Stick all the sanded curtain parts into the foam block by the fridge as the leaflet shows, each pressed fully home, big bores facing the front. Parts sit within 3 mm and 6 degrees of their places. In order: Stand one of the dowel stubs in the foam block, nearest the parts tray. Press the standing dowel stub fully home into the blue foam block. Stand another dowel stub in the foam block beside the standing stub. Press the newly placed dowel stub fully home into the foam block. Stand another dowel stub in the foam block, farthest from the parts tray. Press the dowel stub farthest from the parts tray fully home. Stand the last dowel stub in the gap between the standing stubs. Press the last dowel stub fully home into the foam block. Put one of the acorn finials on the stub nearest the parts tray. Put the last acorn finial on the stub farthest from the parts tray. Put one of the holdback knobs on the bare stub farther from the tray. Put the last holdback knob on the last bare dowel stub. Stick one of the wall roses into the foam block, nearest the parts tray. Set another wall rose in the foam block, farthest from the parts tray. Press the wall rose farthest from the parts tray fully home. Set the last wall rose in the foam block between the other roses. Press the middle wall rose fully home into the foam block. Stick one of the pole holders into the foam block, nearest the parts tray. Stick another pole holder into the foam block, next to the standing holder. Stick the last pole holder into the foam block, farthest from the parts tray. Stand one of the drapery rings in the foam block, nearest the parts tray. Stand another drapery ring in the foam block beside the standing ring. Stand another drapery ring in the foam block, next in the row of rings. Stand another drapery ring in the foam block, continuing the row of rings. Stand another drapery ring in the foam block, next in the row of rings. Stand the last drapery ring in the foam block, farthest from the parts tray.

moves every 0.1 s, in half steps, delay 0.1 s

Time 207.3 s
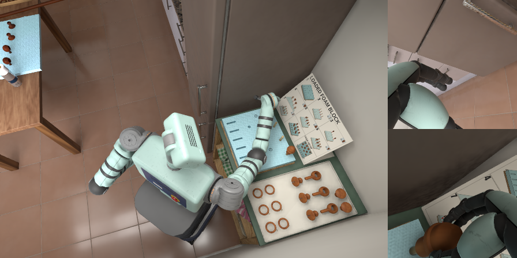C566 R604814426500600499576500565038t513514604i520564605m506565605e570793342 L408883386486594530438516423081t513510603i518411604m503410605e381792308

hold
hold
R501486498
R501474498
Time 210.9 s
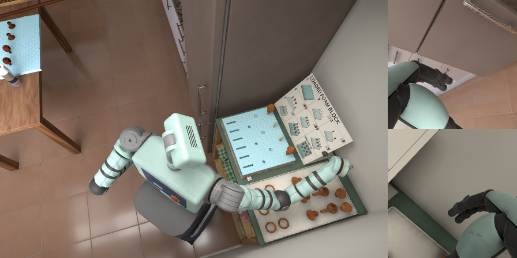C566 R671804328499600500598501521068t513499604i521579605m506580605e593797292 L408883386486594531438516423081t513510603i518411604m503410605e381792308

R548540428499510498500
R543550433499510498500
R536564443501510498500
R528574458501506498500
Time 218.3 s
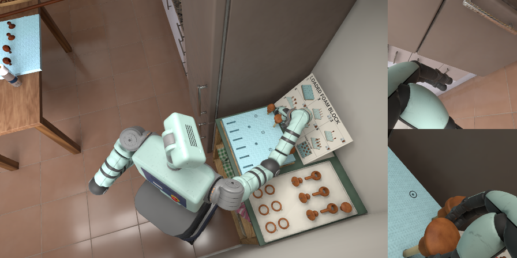C566 R610808404500600500465500594046t513509604i520568605m506568605e584792328 L408883386486594530438516423081t513510603i518411604m503410605e381792308

R499496498
hold
hold
hold
R499496496
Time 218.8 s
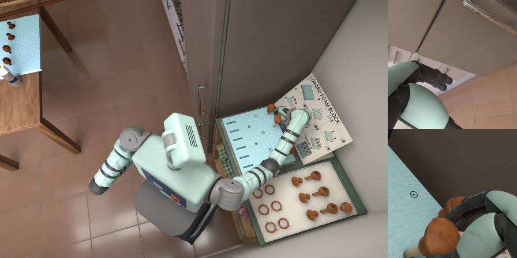C566 R610809405500600500465500594046t513509604i520568605m506568605e584792328 L408883386486594530438516423081t513510603i518411604m503410605e381792308

hold
R501496496
hold
hold
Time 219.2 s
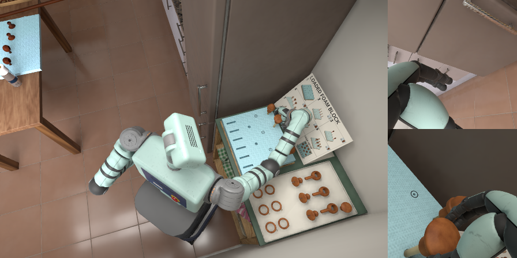C566 R610809404500600500465500594046t513509604i520568605m506568605e584792328 L408883386486594530438516423081t513510603i518411604m503410605e381792308

R498504499502500501500
R498512499
R499510498
R499506498
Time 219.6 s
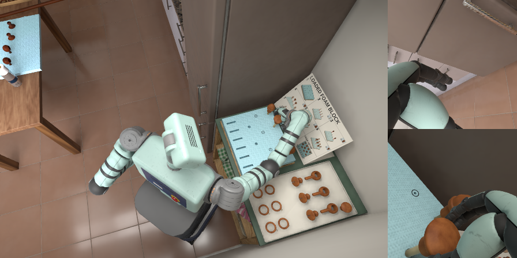C566 R610811404500600500465499594046t513509604i520568605m506568605e584793328 L408883386486594530438516423081t513510603i518411604m503410605e381792308

R498506499
R500504500
R501502498
R499498498
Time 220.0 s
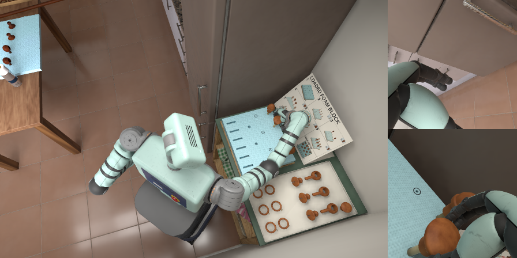C566 R610812404500600501464499593046t513509604i520568605m506568605e583794327 L408883386486594530438516423081t513510603i518411604m503410605e381792308

hold
R498496499
R498498499
R498504499
R500512500
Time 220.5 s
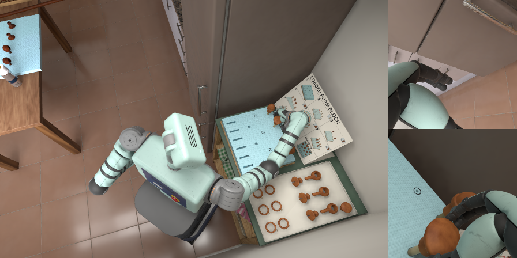C566 R610813404500600501465499594046t513509604i520568605m506568605e583794327 L408883386486594530438516423081t513510603i518411604m503410605e381792308

R501514498
R499514498t500518498
hold
R499500498
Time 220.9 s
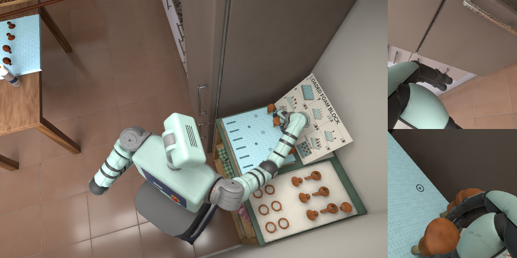C566 R610816404500600501465499594046t513509604i520568605m506568605e583795327 L408883386486594530438516423081t513510603i518411604m503410605e381792308

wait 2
Rt501514499i500494500m500494499
R500498500t500505500i500498500m500498500
Rt500499500i500501500m500501500
R501498498t500499500m500501500
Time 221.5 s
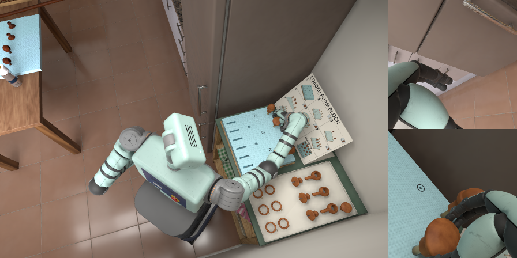C566 R610816404500600501465499594047t512509605i520568606m506568605e582795327 L408883386486594531438516423081t513510603i518411604m503410605e381792308

Rt500499500i500502500m500502500
Rt500498500i500502500m500502500
Rt500495500i500506500m500506500
Rt500492500i500510500m500509500
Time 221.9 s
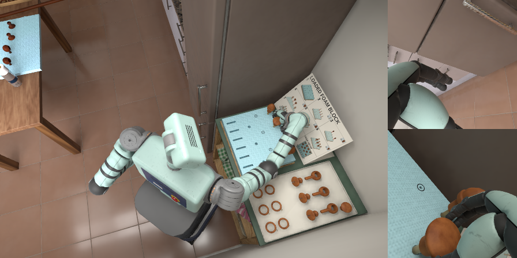C566 R610816404500600500465499594051t512507605i520570606m506570605e582796327 L408883386486594530438516423081t513510603i518411604m503410605e381792308

Ri500508500
Rt501496500
R498494499
R498484499
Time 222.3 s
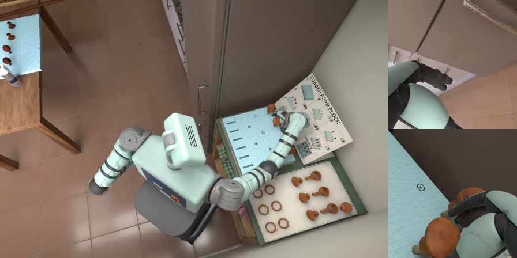C566 R610816404500600501465499594068t512499605i520579606m506579606e582796327 L408883386486594530438516423081t513510603i518411604m503410605e381792308

R499470498
R501446496
R505432489500506500500
R526450457500526500500e516502471
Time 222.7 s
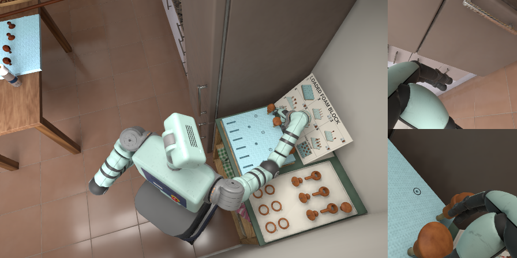C566 R610810404500600501465499594068t513498605i520579606m506579605e584793327 L408883386486594530438516423081t513510603i518411604m503410605e381792308

R549480426500546500500e514528442
R559494410500554500500e513532427
R560496408500556500500e511528426
R559496410500556500500e508522430
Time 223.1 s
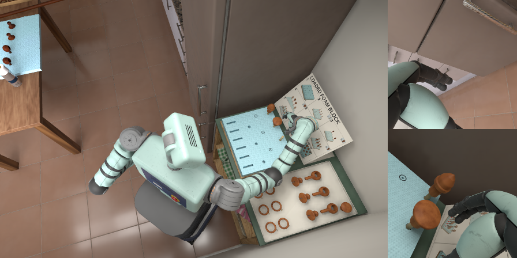C566 R620804390500600501494499600068t513498605i520579606m506579605e587797316 L408883386486594530438516423081t513510603i518411604m503410605e381792308

R559498412499556502500e507518436
R559498412499556502500e505512441
R559498412498556499500e502510445
R559496412498556499500e501506451
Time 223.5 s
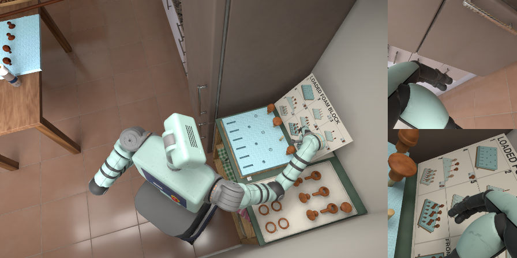C566 R633804370499600501537499593068t513498605i520579606m506579605e589801301 L408883386486594531438516423081t513510603i518411604m503410605e381792308

R559498412498556499500e502504455
R559498412498556499500e501502459
R559498412498556499500e501500465
R559498412498556499500e501496471
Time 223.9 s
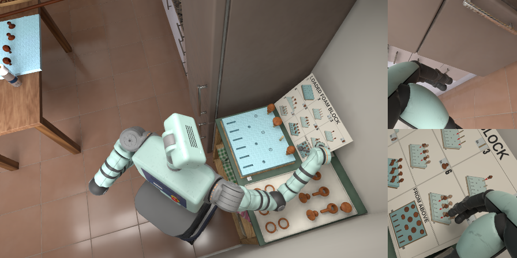C566 R647804351500600501573499569068t513498605i520579606m506579605e589802291 L408883386486594531438516423081t513510603i518411604m503410605e381792308

R559498412498556499500
R559498412498556499500
R558500414498556499500
R558504414498556499500
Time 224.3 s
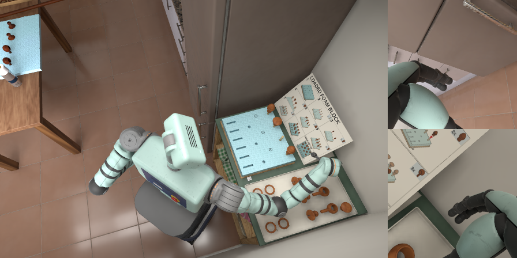C566 R660804331500600501595500532068t513498605i520579606m506579605e590800285 L408883386486594531438516423081t513510603i518411604m503410605e381792308

R558510414498556499500
R558518416498556499500
R556524415498554499500
R555534419498552499500
